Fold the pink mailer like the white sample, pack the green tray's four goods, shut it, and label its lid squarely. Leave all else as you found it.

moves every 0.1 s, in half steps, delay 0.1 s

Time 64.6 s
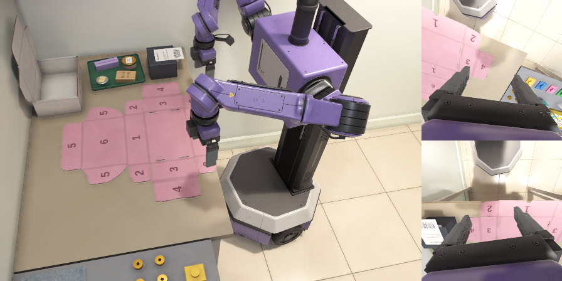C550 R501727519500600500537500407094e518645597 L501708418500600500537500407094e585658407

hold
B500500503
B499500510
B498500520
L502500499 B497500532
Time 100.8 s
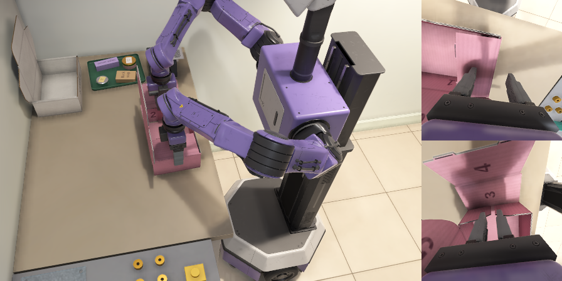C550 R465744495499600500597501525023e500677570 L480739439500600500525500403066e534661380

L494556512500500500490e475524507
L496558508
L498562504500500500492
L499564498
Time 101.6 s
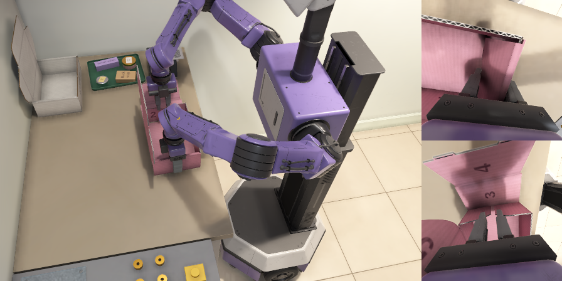C550 R465744495500600500597501525023e500677570 L479758440500600500525500403043e528668382

L504506482500500500481e508506481
L502502483
L500502484
L500502490
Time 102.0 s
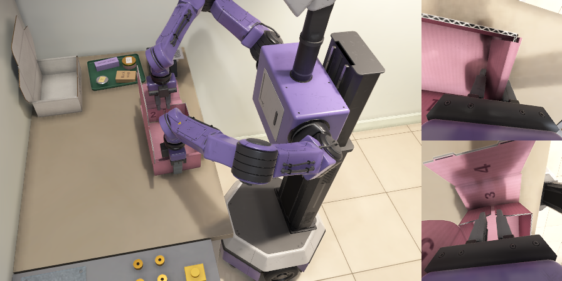C550 R465744495500600500597501525023e500677570 L480758438500600501525501403025e529669379

hold
L499502493497500500475
hold
hold
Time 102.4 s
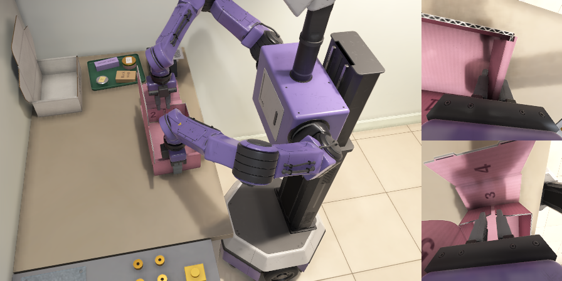C550 R465744495499600500597501525024e500677570 L480758437500600500525500403013e529668379

hold
hold
hold
L490498500494500518506
L484492500486502537510
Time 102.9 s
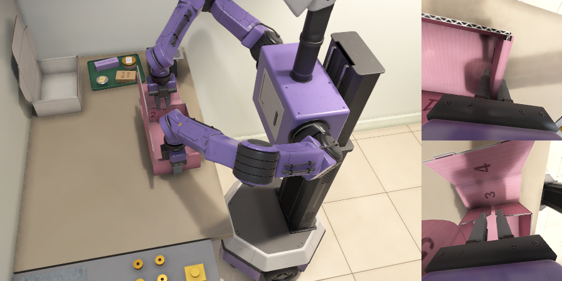C550 R465744495499600500597501525023e500677570 L480758437500600500525500403013e529668379

L478488497479502555500e525446529
L478486495477502559500e526444536
L477488493477502559500e522446547
L478490495479502555487e516450556
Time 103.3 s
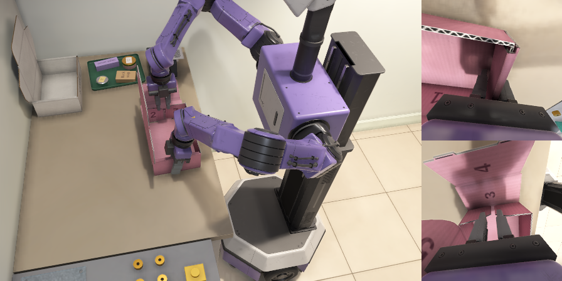C550 R465744495499600500597501525023e500677570 L477756436471595489525496403023e533659385

L483496498484502538500
L490502500492502522493
L494510502
L496516501494500502497
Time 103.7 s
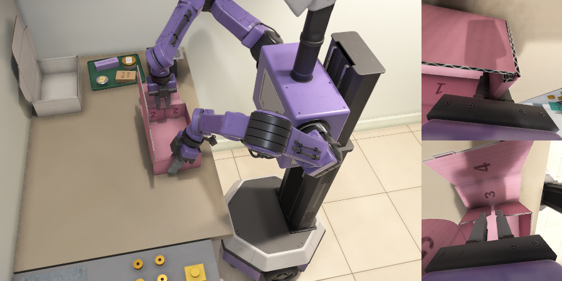C550 R465744495499600500597501525024e500677570 L475755436452586484524495403014e535655389

L496524501
L497528502
L497528502496500498508
hold
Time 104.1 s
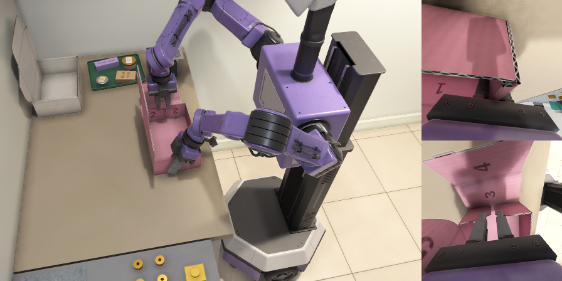C550 R465744495499600500597501525024e500677570 L475756436452586483524495403016e534655390

hold
hold
R498478517500502497500 L496512501494498502490
R496444534500508497487 L496506501
